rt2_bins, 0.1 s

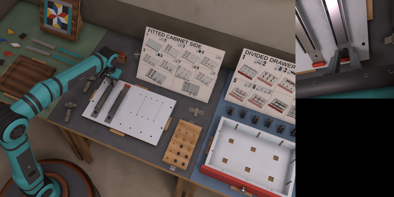R 630 -283 39, 0 0 -100, 20 98 0, 22. Camera -249 -678 1425, 51 11 -85, 21 -98 -1

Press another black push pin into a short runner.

0 120 116 134 128 128 128 203
